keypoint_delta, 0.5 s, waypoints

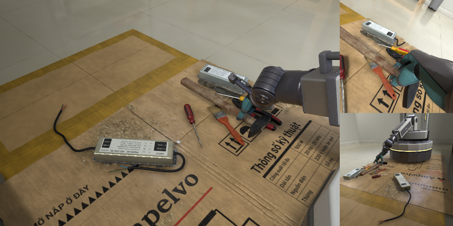R 224 579 608, -31 95 6, 58 14 80, 20, tips 18 36 123, 23 74 124, 4 68 126, -18 142 93, -39 121 81. Camera 655, 0 68 73, 100 0 0

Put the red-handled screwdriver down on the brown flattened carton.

R527504498511503515494499489t502520491i499489499m501489496r500500500l500500500
